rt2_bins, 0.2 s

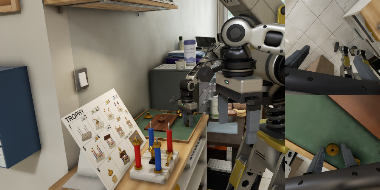R 194 -400 24, 0 0 -100, 28 -96 0, 42. L 342 344 305, 0 0 -100, 0 -100 0, 110. Base. Camera 629 843 535, -15 -96 -25, -98 17 -6

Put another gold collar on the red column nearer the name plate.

0 128 128 127 128 128 128 158 128 128 128 128 128 128 0 128 128 128
